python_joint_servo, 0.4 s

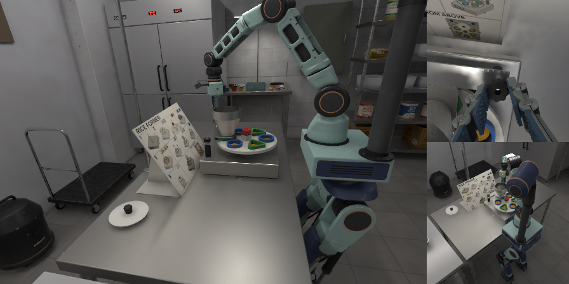R joints 14 28 -15 96 9 57 -55, 490 -220 183, 1 0 -100, 38 -92 0, 29. Torso joints 397. Base. Camera 257 839 502, 22 -90 -38, -98 -21 -6
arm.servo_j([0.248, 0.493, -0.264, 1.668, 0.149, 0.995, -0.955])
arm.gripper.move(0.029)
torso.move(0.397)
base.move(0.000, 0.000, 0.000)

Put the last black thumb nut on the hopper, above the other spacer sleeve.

arm.servo_j([0.252, 0.512, -0.258, 1.686, 0.154, 0.958, -0.958])
arm.gripper.move(0.000)
